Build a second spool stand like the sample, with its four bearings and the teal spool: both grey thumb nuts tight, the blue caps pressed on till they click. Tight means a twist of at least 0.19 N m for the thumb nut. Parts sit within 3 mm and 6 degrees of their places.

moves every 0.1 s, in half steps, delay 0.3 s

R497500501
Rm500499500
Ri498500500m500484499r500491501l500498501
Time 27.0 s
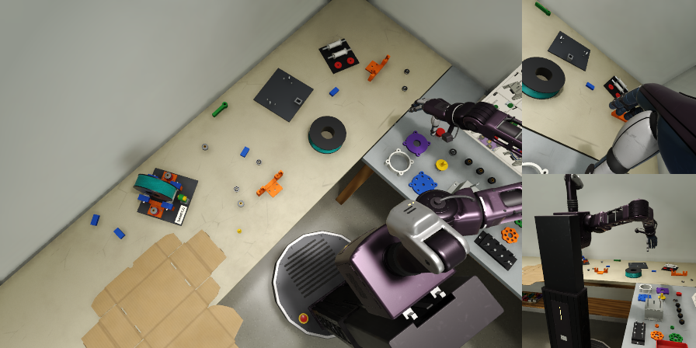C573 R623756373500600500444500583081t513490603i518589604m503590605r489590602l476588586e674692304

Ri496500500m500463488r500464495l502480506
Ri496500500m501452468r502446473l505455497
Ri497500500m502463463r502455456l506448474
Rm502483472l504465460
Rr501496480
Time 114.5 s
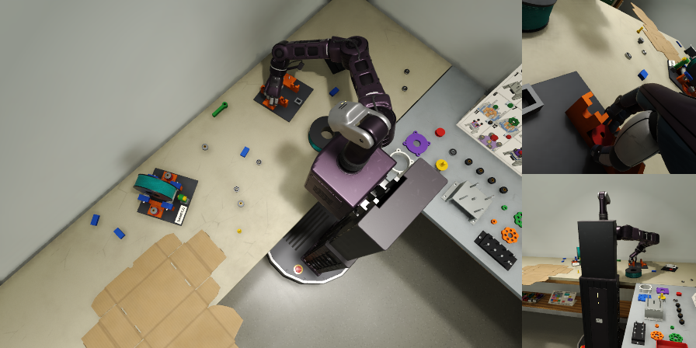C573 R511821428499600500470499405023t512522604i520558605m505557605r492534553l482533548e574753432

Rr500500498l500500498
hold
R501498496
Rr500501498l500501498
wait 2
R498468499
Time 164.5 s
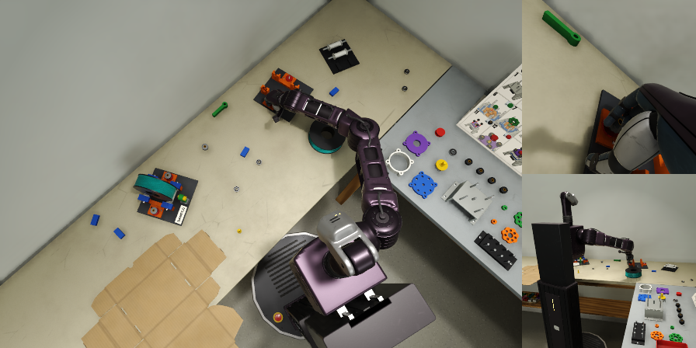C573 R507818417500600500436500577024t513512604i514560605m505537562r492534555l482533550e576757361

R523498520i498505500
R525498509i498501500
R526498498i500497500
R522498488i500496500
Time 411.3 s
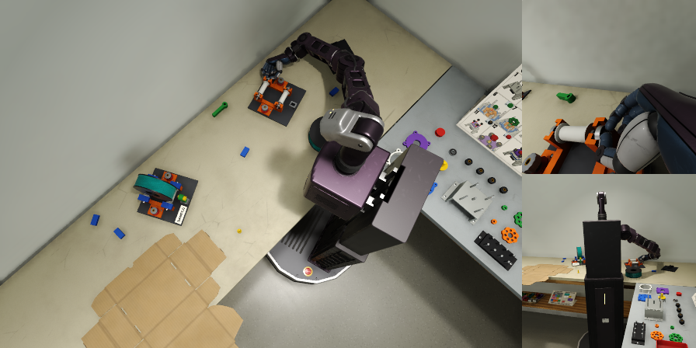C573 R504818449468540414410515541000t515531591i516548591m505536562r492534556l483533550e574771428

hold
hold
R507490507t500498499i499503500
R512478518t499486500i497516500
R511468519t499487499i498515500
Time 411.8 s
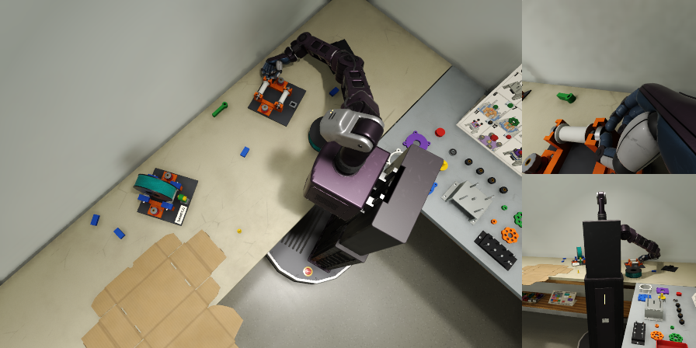C573 R504818449468540414410515540000t515531591i515548592m505536562r492534556l483533550e573771428

R507466514t499489500i499511500
R506476506m501500500
Rt500498500
R499498497i500499500
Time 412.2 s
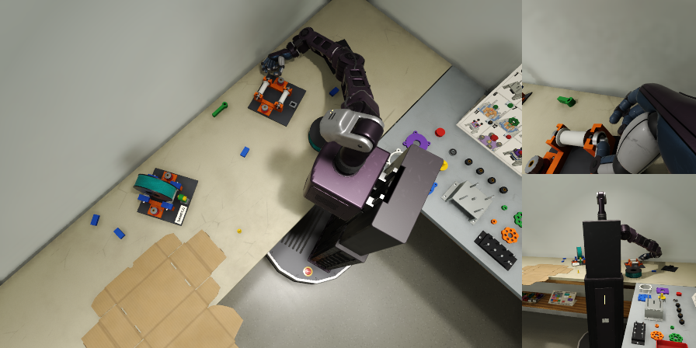C573 R506815452468539414410516540014t514521591i514560592m505536562r492534556l483533550e573769429

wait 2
Rt500499501i500501501
Rt500495507i500507508m499501510
Rt501486513i501517513m498508527
Rt501478512i503523511m499532540
Rt500478506i505518504m500550532
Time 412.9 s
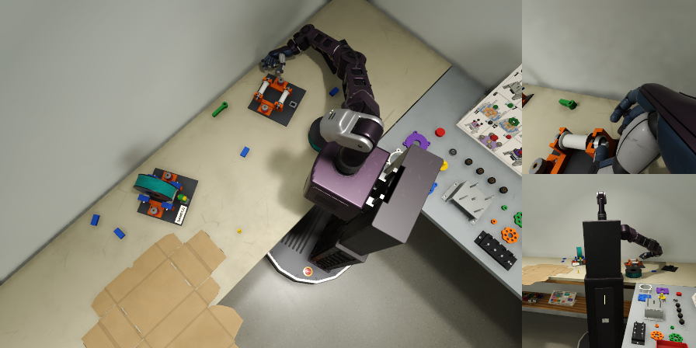C573 R506812453468540414410516540020t514517590i514562592m506537562r492534556l483533550e574768430

Rt499486501i505509500m501540516
Ri504503499m502525502
Rt499497499m501511499
Rt499499500
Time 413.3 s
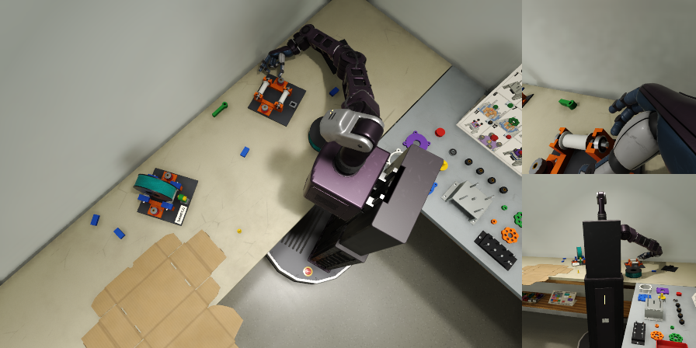C573 R506812453468540414410516540066t514496604i516587605m504562603r492534556l483533550e574768430

Rm500503500
hold
hold
hold
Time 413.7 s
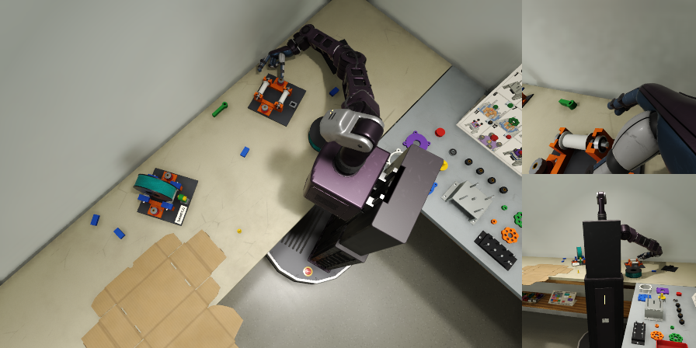C573 R506812453468540414410516540081t513490603i520587605m505589605r492534556l483533550e574768430

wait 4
R503488488508492503500t500507501i500497500m500494500
R507476478516484505500t500516501i500489500m500487500
R510466471523478508500t500516501m500487500
R510462466526474508500t500512500i500493499m500487500
R511462464528474509500t500505500m500495500
R511462464528474509500i500495500m500496500
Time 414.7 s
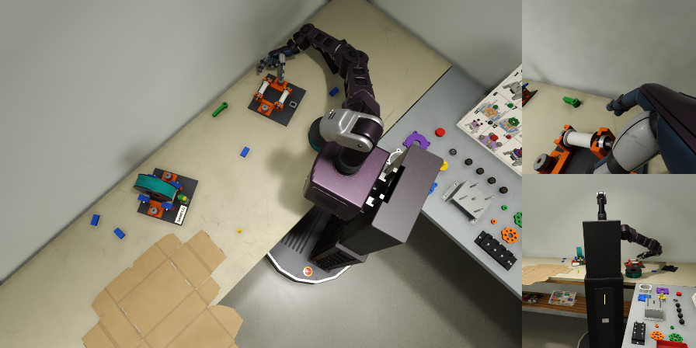C573 R507810451472543414408512536075t513496604i520583606m505584605r492534556l483533550e577766430

R511462464528474509500m500498500
R511462464526472508500
R510462466526472508500
R512462467527472510500
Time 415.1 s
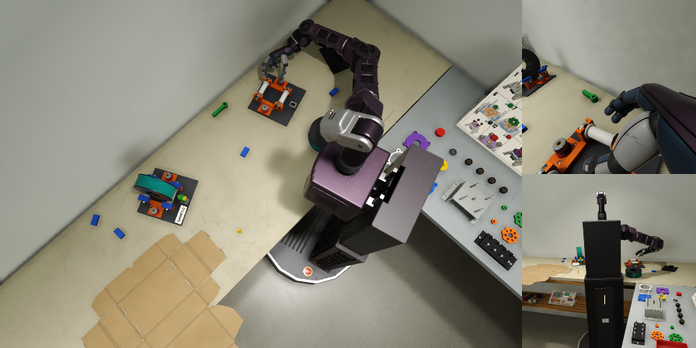C573 R510803445484559421402500520054t513507604i520575605m505573605r492534556l483533550e585760431

R519468467527474510500
R527474470526474508500
R539486478526474508500
R552498486528472509500
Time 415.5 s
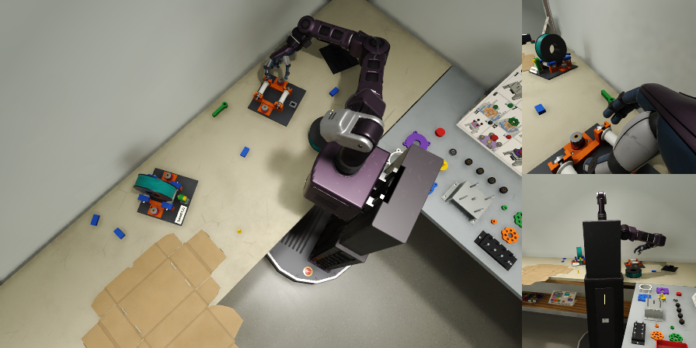C573 R512797439494571430400493502051t513507605i520571605m505571605r492534556l483533550e590753432

R568510495528472509500
R578518501526474508500
R584524503526474508500
R587526502526472508500
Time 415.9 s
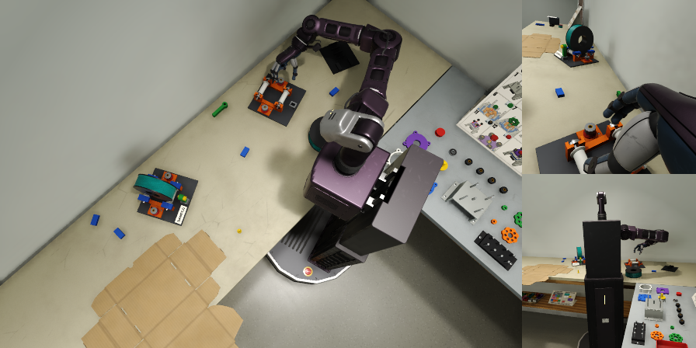C573 R521793434501585447403488479051t513507605i520571605m505571605r492534556l483533550e597743432

R589528503528472509500e519440486
R589528506528472509500
R587528507528472509500
R586528504527474506500
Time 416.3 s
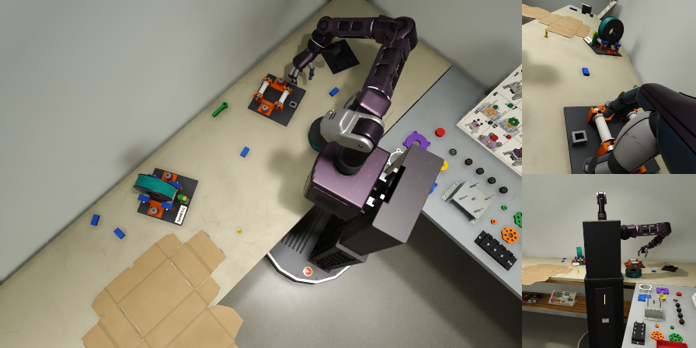C573 R536797435504593463409488461051t513507605i520571605m505571605r492534556l483533550e602727430

R579526504524476507500e521480483
R570522503521478504500e523492484
R558518502518482505500e522498485
R547514502515486503500e520502487
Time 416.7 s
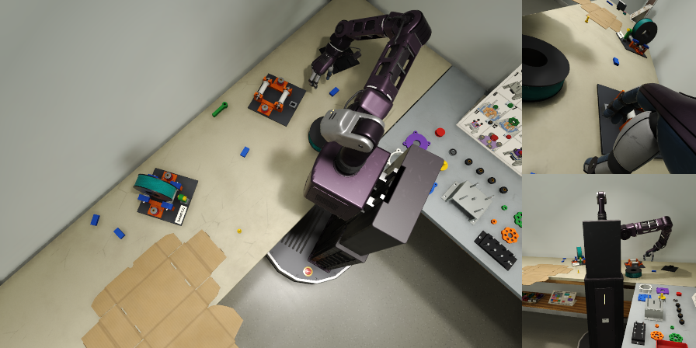C573 R554804437503598482419492442051t513507605i520571605m505571605r492534556l483533550e606718426

R524508499509492501500
R507504500
R498500499
hold
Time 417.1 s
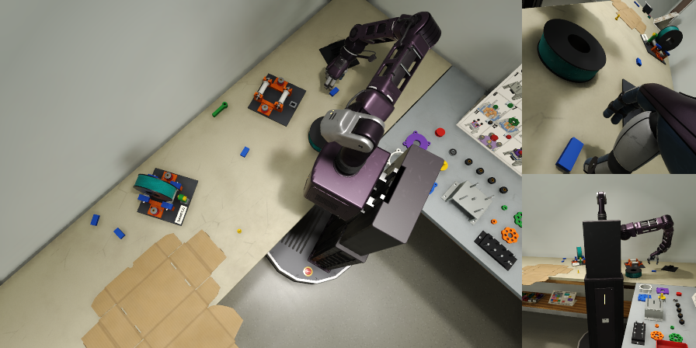C573 R569808439500600497428498431051t513507605i520571605m505571605r492534556l483533550e611716423

hold
hold
hold
R497500501
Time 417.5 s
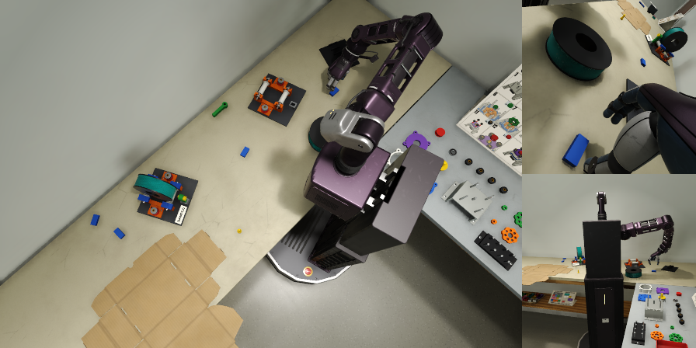C573 R571809439500600500429500429051t513507605i520571605m505571605r492534556l483533550e612717422

hold
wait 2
R498524499
R500548500
R500558500
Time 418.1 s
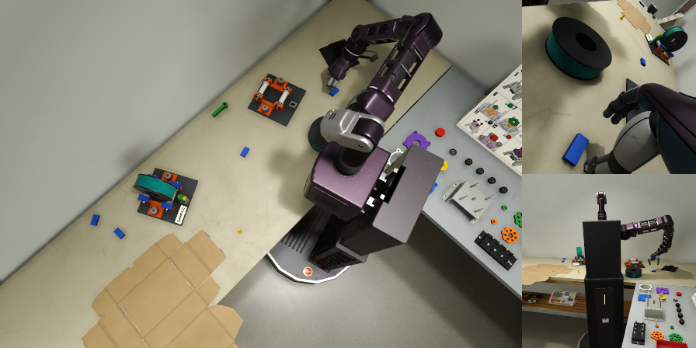C573 R570809439500600500429500429051t513507605i520571605m505571605r492534556l483533550e612717422

R500554500
R498544499
R498534499
R499520497
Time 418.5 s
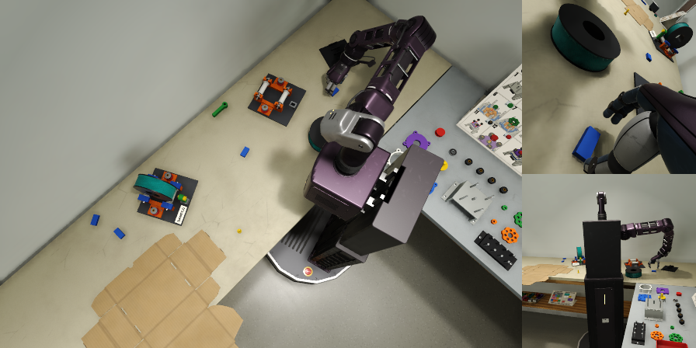C573 R571818440500600499429499429051t513507605i520571605m505571605r492534556l483533550e610722425

hold
hold
R498498499
hold
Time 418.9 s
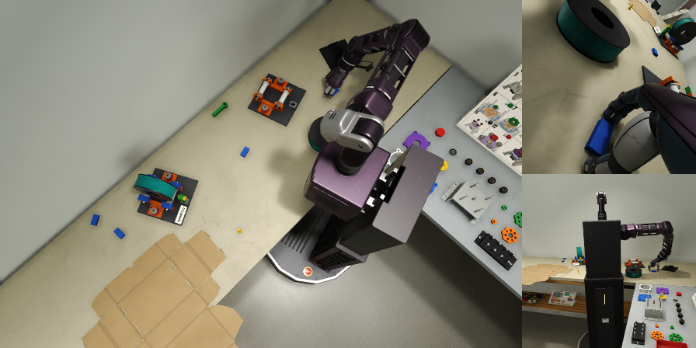C573 R571824440500600500429500429051t513507605i520571605m505571605r492534556l483533550e608728427

Rt500505500i500495500m500495500
hold
Ri500495500m500495500
Rt500504500i500495500m500495500
Rt500504500i500495500m500495500
Rt500504500i500495500m500495500
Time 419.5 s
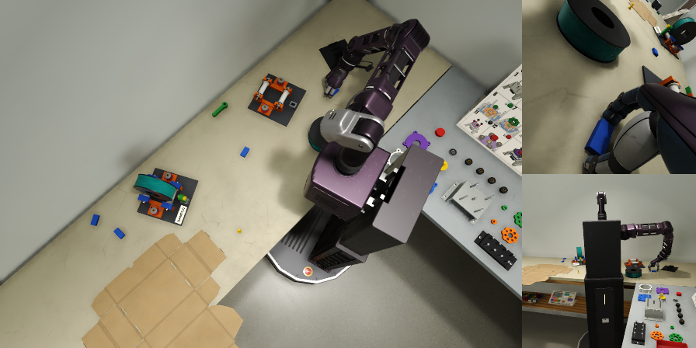C573 R571825440500600500429500429045t513510605i520567605m505568605r492534556l483533550e608728427

Rt500499500i500495500m500495500
Rt500505499i500498499m500499499r500500499
Rt501515497i500494498m500495498r500500498l500500498
Rt502525494i499492498m500492497r500500497
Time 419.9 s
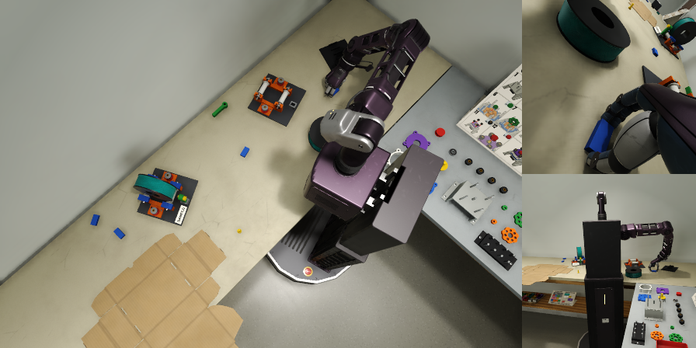C573 R571825440500600500429500429037t513513605i520563606m505563605r492534556l483533550e608728427

Rt502525494i499489498m500490497
Rt502524494i499488498m500489497r500500498l501500498
Ri499487497m499488497r500500498
Rr500500498l501500498
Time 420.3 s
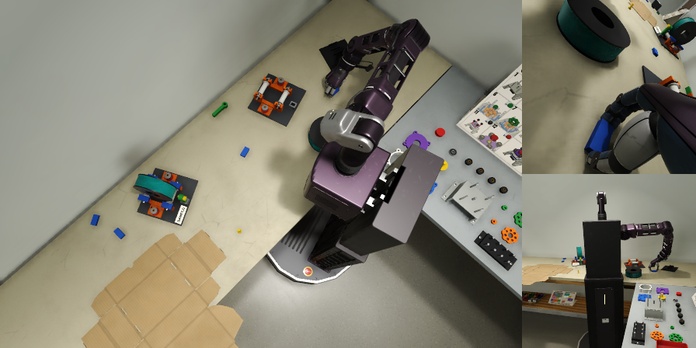C573 R571825440500600500429500429034t513515604i520562605m505562605r492534554l482533549e608728427

Rr500500498l500500498
R498494499
R496468499r500500498l500500498
R490442501500504500500
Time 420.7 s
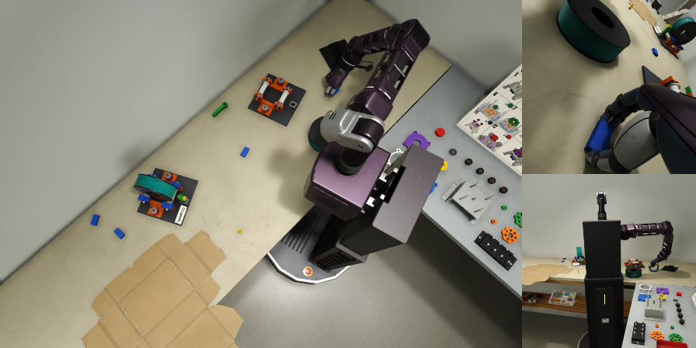C573 R571825440500600500429500429034t513515604i520561605m505561605r492534552l483533547e608728427

R468440501500516500500
R446456502500530500500r500501498l500501499
R431474507500536500500
R426488506500538500500
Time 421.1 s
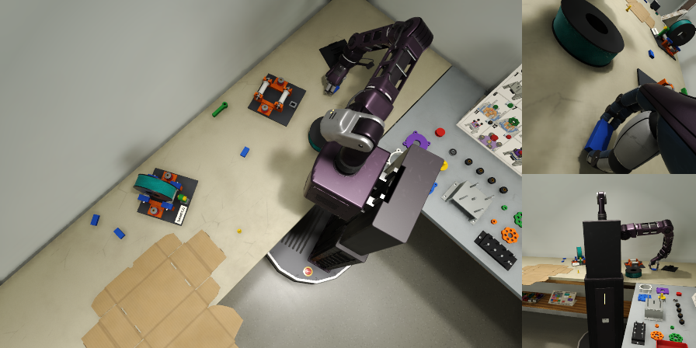C573 R570819440500600500429500430034t513515604i520561605m505561605r492533550l482533545e610724425

R426494506499538502500
R427494505501540503500
R429492506502540501500r499501499l500501499
R429494506502538501500
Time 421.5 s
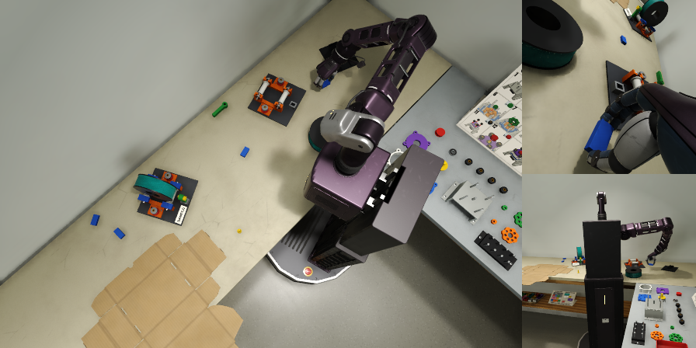C573 R558812441500600500414500448034t513515604i520561605m505561605r492534548l482534544e610721425

R428496508500538500500
R428494508500538500500e472510517
R431494507500538500500e466504518
R433494504500536500500e467504517
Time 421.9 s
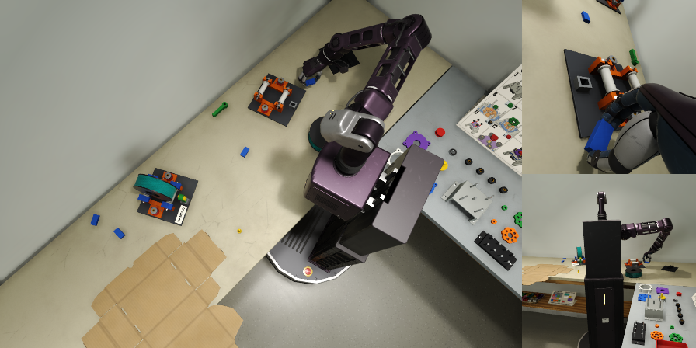C573 R543811443500600500403500474034t513515604i520561605m505561605r491535547l482535543e607723427

R434494502502534501500
R435494500501532503500
R437494504501534503500
R437494509502538501500e518674476
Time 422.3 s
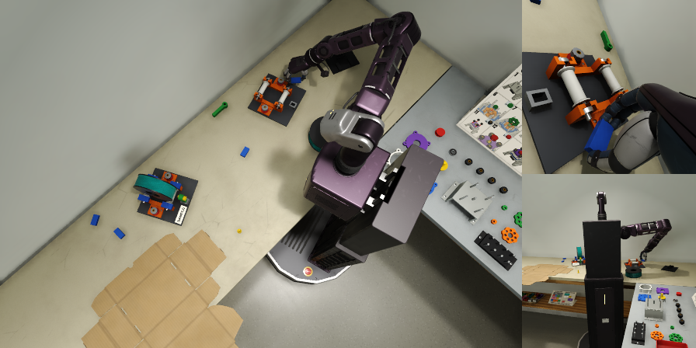C573 R529811445501600500400501500034t513515604i520561605m505561605r491535547l482535543e600724430

R437492511502538501500e484654477
R436494506502532501500
R443496503503526499500
R453496502503522499500
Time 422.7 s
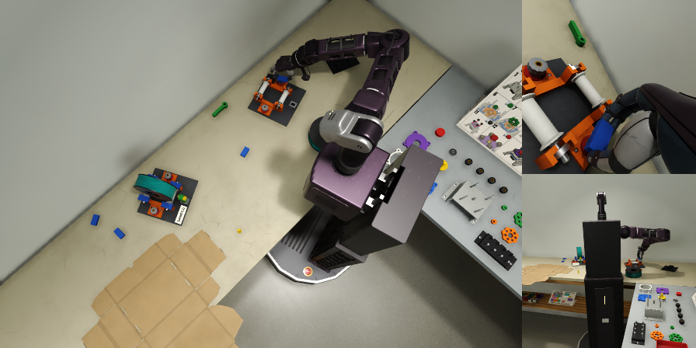C573 R517810446500600500403500524034t513515604i520561605m505561605r491535547l482535543e602746429

R468496501500518500500
R484496499
hold
hold
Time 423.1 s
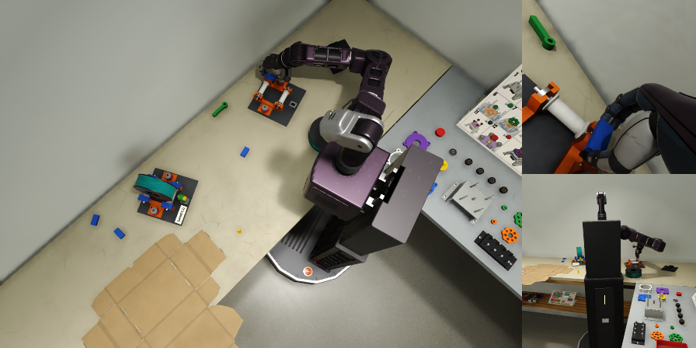C573 R506809447500600501409500542034t513515604i520561605m505561605r491535547l482535543e592765427

hold
R501500498502500501500
hold
R499504502493500500500
R498508506484498499500
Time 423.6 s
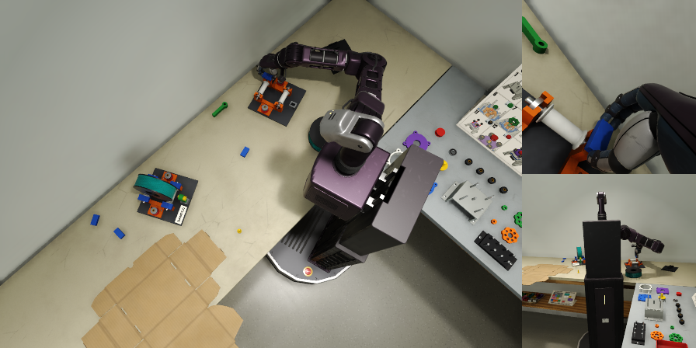C573 R503808447500600500412500547034t513515604i520561605m505561605r491535547l482535543e590767427

R499510509480498501500
R499508509480500501500
R500506507480500501500
R499508504487500501500
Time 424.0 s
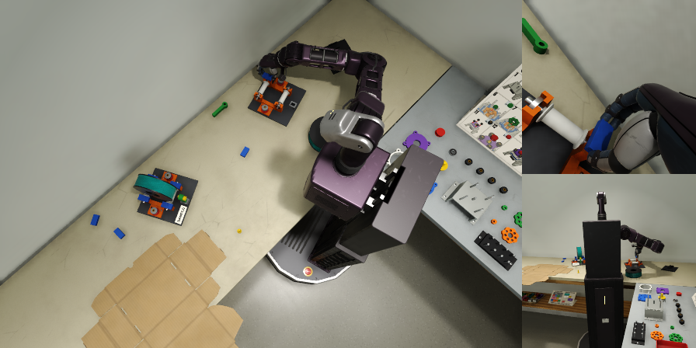C573 R503809448500600495412502547034t513515604i520561605m505561605r491535547l482535543e590767427

R499508502494500501500
R499506497
R499506497
hold
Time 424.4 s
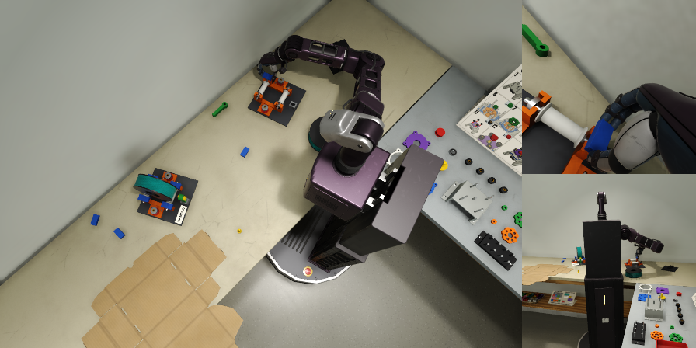C573 R503811449499598482411507546034t513515604i520561605m505561605r491535547l482535543e588767427

hold
R501498496
R500498493
R501498491
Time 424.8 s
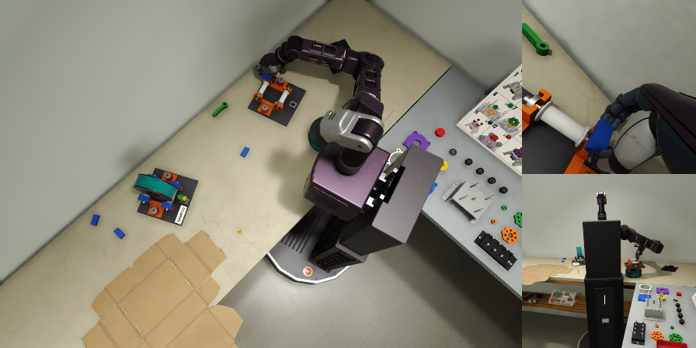C573 R503813449499598482411507546034t513515604i520561605m505561605r491535547l482535543e588768427

R501500491
R501500491506500499500
R500500493513500499500
R500502493518500498500
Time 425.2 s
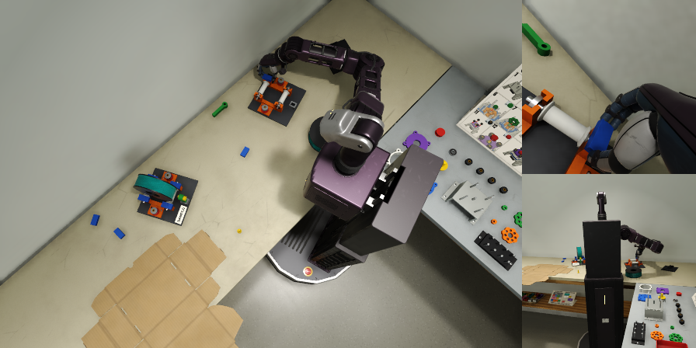C573 R503812449499598482411507546034t513515604i520561605m505561605r491535547l482535543e589768427

R500502493521500497500
R500502493520500499500
R499504494518500498500
R499504497511500498500
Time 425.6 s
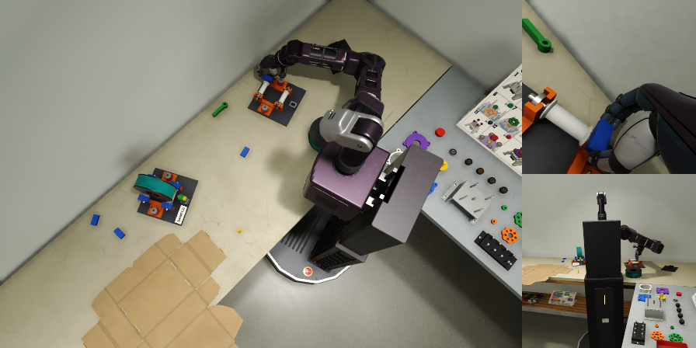C573 R503813448500599490411505546034t513515604i520561605m505561605r491535547l482535543e589768426

R498502499
hold
hold
R500504500
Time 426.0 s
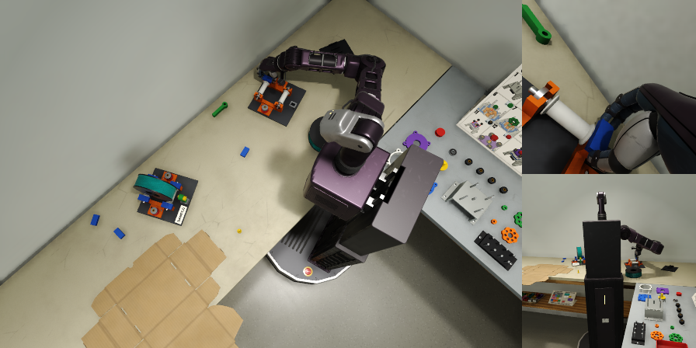C573 R503813448501600502412500547034t513515604i520561605m505561605r491535547l482535543e590769426

R500506500
R500508500
R498512499
R498514499
hold
R498500499500500500500
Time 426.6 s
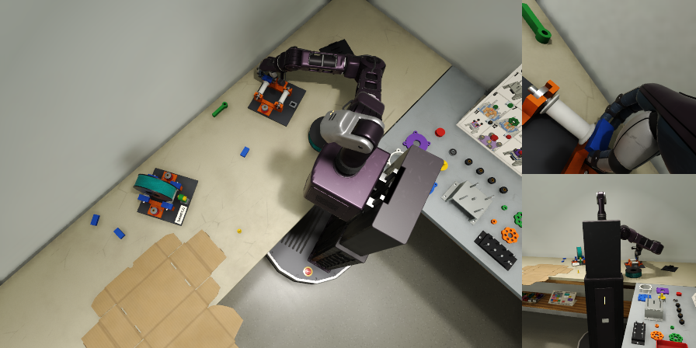C573 R503814448501600502411500547034t513515604i520561605m505561605r491535547l482535543e590769426

hold
hold
hold
hold
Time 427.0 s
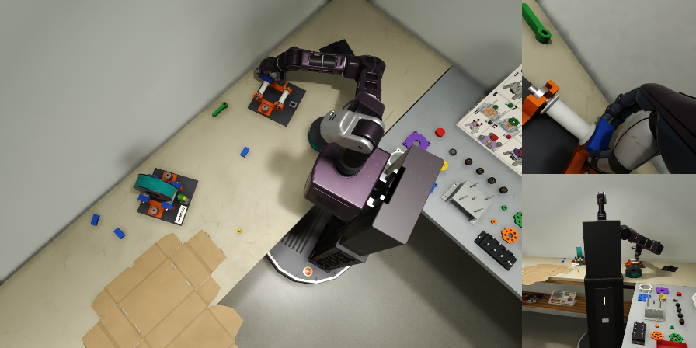C573 R503814448501600502411499547034t513515604i520561605m505561605r491535547l482535543e590769426

hold
R500500500
R500498500
R500496500t501522495i498489498m501490497r500501500
Ri498490498
R498496499t501521495m500491497
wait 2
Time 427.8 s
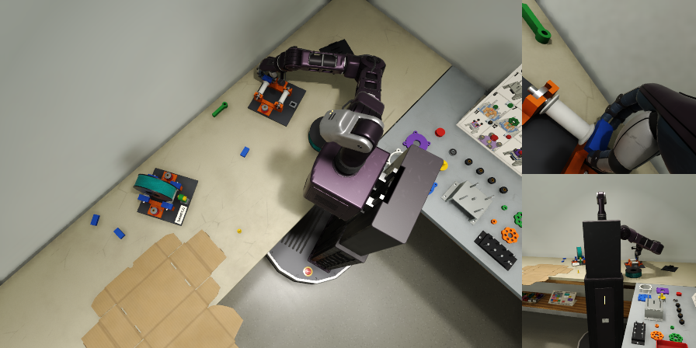C573 R503813448501600502411500546034t513515604i520561605m506561605r491536547l482535543e590769426

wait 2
Rt500511498i500495499m500495498
R500496500t500501500i500500501m500499500
R501478498t500498500i500502500m500502500
R501458498t500496500i500504500m500504500
R499442497t500494500i500507500m500508500r500500501l500500501
R499440497t500495500i500506500m500507500r500499504l500499503
R499460497t500498500m500504500r500499503
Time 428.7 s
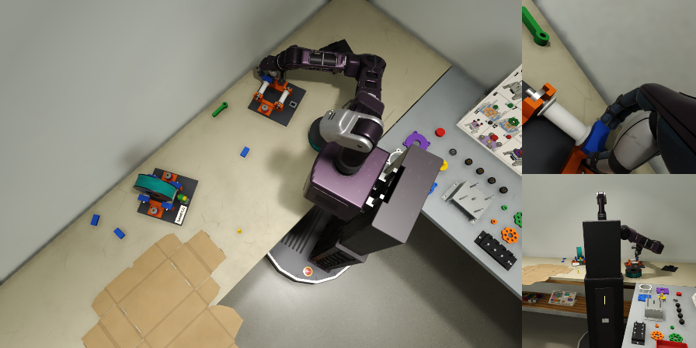C573 R503811448501600502412499547036t513513604i519562606m506562605r491536547l482535543e590768426

R499484497r500499505l501498504
Ri501501500r500500503l500500503
Rt500501500r500501503
Rr500500502l500500501
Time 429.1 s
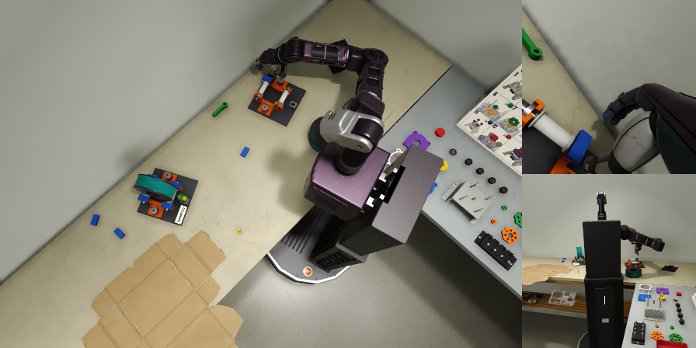C573 R503801448501600502412499547048t513508605i519569606m506569605r491535550l482534545e590763428

R496500488500494500500t500499500i500502500m500502500l500500501
R491502470500482500500
R486504452501472498500r500499501
R482506440501466498500l501500501
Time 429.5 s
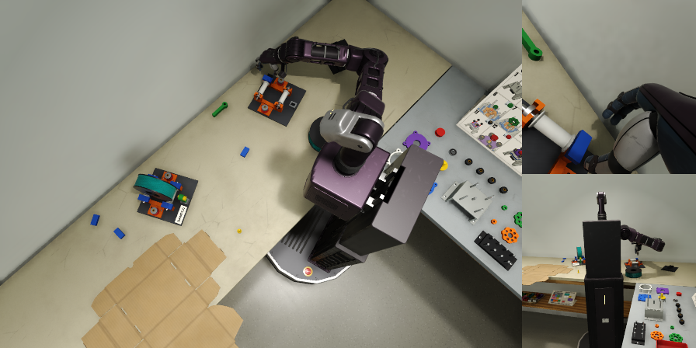C573 R503801448501600502411500546048t513509604i520569606m506569605r492535554l482534548e590763428

R481508435498464499500
R481508435498462499500
R479506434497460501500l500499501
R480506432497460501500
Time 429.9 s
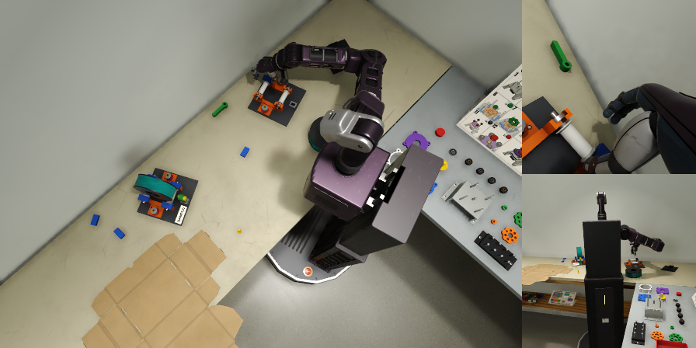C573 R501802439501600503405500530051t513508604i520571605m506571605r492534555l482534549e589764428

R480506432500462500500
R480508432500462500500
R479506434498460499500
R481508435498460499500
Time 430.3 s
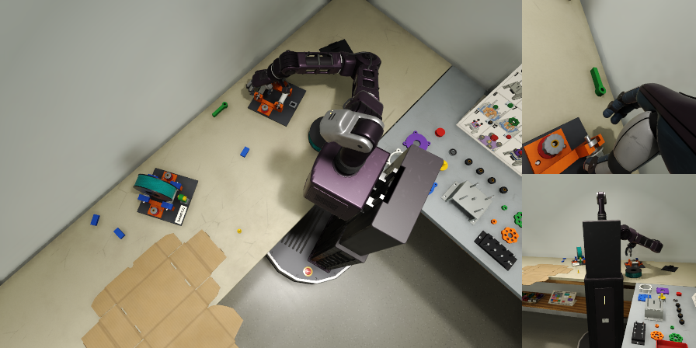C573 R496804424500600502400500499051t513508605i520571605m506571605r492534555l482533550e586767428

R480506432500460500500
R480506432500462500500
R480506432498462499500
R480508432498460499500e457512496
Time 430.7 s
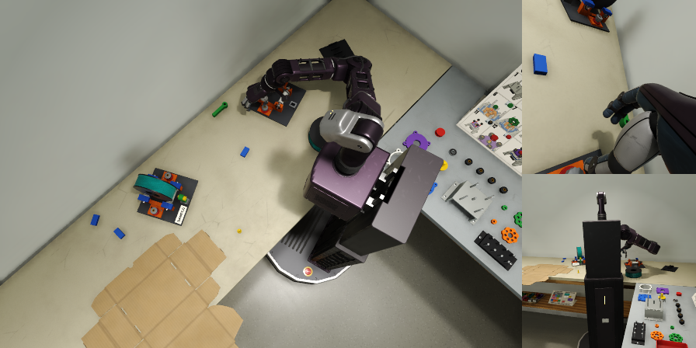C573 R492805411500600502404501471051t513508605i520571605m506571605r492534555l482533550e579771427

R481508435497460501500e457502500
R481506435497462501500e455494504
R481506435500462500500e450496500
R481506435500462500500e447502494
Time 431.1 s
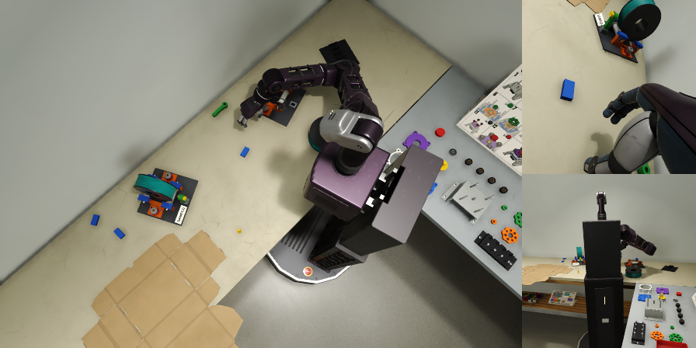C573 R488807397500600501416501445051t513508605i520571605m506571605r492534555l482533550e570775426

R481506437498464499500e448500495
R484504444498468499500e451498494
R486504452500474500500e458496494
R489504459500478500500e464492496
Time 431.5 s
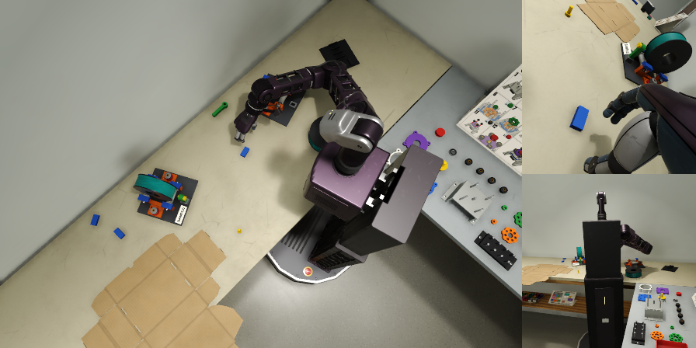C573 R484808383500600501434501425051t513508605i520571605m506571605r492534555l482533550e560775425

R493502471500484500500e474490500
Re489494502
R501500496
R501500498
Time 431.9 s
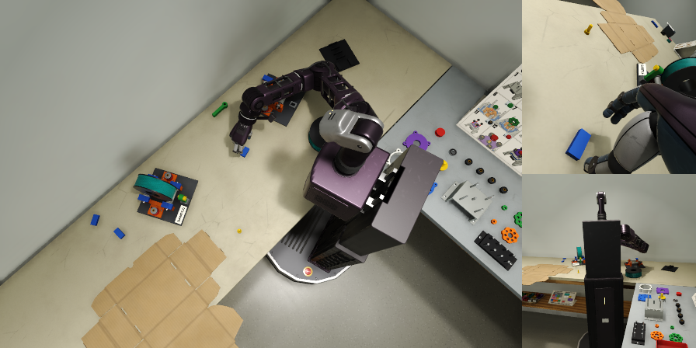C573 R481809374500600501449501414051t513508605i520571605m506571605r492534555l482533550e550774424

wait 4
R502500497
hold
hold
hold
